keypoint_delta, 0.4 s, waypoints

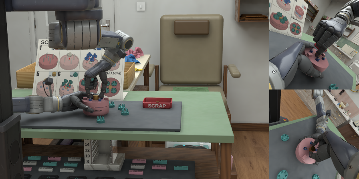R -157 396 1701, -1 100 -1, -96 -1 -28, 14, tips 15 27 124, 15 67 126, 6 43 74, -10 40 66, -22 39 60. L -157 432 1701, 94 25 -22, -27 20 -94, 96, tips 15 10 123, 23 -106 124, 5 -102 126, -12 -101 123, -28 -97 106. Base. Camera 485, 0 22 98, 100 1 0

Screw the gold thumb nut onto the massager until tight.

R500500501487500495513501503t500508501i500491500m500500499r500499499l500500499 L500503501503498509497505487t499488502i497506502m500511501r501505501l500499499 B500500500
